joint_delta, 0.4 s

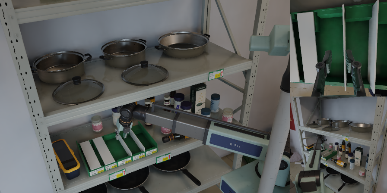R joints -42 96 129 121 -8 -76 45, 652 501 98, 34 12 -93, -2 -99 -14, 31. Torso joints 628. Base. Camera -533 889 1075, 78 -36 -51, -44 -89 -5

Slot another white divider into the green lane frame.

R528482484484650641486504
